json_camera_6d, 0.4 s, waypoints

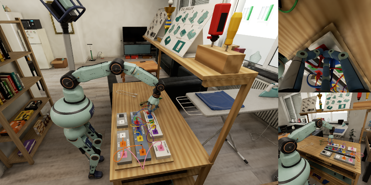R 92 158 1117, -27 84 47, 50 54 -68, 3, tips 0 -13 145, 2 2 140, -7 10 144. Base. Camera 1580, 0 -87 -50
{"arm": {"position": [0.092, 0.158, 1.117], "rotation": [0.824, -0.051, 0.564, 0.499, 0.536, -0.681], "gripper": 0.003, "thumb": [0.000, -0.013, 0.145], "index": [0.002, 0.002, 0.140], "middle": [-0.007, 0.010, 0.144]}, "base": [0.000, 0.000, 0.000]}

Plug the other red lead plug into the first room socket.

{"arm": {"position": [0.092, 0.166, 1.121], "rotation": [0.823, -0.050, 0.565, 0.500, 0.536, -0.680], "gripper": 0.021, "thumb": [0.000, 0.012, 0.129], "index": [-0.019, -0.011, 0.121], "middle": [0.020, -0.011, 0.119]}, "base": [0.000, 0.000, 0.000]}
